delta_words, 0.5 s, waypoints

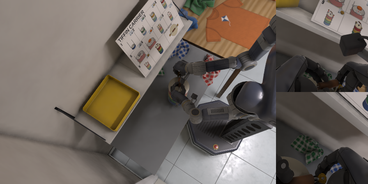R 105 1230 562, 0 100 0, -71 0 70, 13, tips 13 30 124, 24 55 124, 8 63 125, -10 43 56, -22 42 51. L 99 1181 465, 21 47 86, 97 0 -24, 10, tips 15 -35 124, 25 -60 125, 6 -60 125, -10 -43 56, -22 -42 51. Base. Camera 1484, -12 93 34, 99 13 0

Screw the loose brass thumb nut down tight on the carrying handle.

R left 1 up 1 away 1 tipaway 0 open 8t500496500i500505500m498505500r500500500l500500500 L near 1 tipaway 0 close 10t501483494i498507498m500514493r500500500l501501501 B500500500
